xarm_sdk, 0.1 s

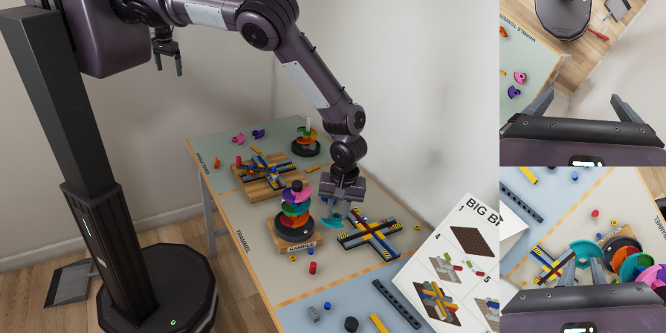R 191 -681 146, 1 0 -100, -36 93 0, 27. L 461 219 279, 0 0 -100, 0 100 0, 110. Base. Camera -476 -886 797, 65 48 -59, 58 -81 -2
right.set_servo_cartesian([191.4, -681.2, 146.3, -179.8, 0.3, -159.0])
right.set_gripper_position(212)
left.set_servo_cartesian([460.7, 218.6, 279.1, 180.0, -0.1, -179.9])
left.set_gripper_position(850)
base.move(0.0, 0.0, 0.0)

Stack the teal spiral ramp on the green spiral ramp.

right.set_servo_cartesian([248.9, -673.6, 168.1, -179.9, 0.0, -156.7])
right.set_gripper_position(174)
left.set_servo_cartesian([460.5, 218.8, 279.3, 180.1, -0.1, -179.9])
